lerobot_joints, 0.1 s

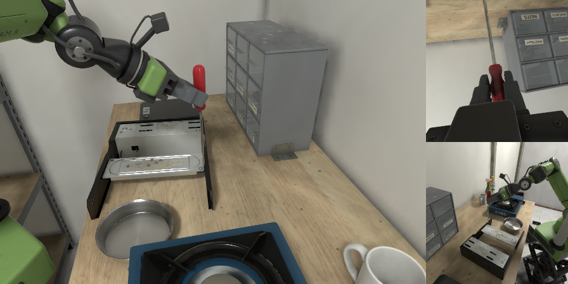R joints -26 43 89 105 64 -11 173, 240 496 1113, 44 70 -56, -85 53 0, 24. Torso joints 193. Camera 563 84 1335, -48 69 -54, 83 56 -2
{"j1.pos": -25.7, "j2.pos": 42.8, "j3.pos": 88.6, "j4.pos": 105.2, "j5.pos": 64.0, "j6.pos": -10.7, "j7.pos": 172.5, "grip.pos": 25, "t1.pos": 192.9}

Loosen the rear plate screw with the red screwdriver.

{"j1.pos": -26.1, "j2.pos": 43.0, "j3.pos": 88.5, "j4.pos": 105.1, "j5.pos": 64.5, "j6.pos": -11.1, "j7.pos": 172.6, "grip.pos": 0, "t1.pos": 192.7}
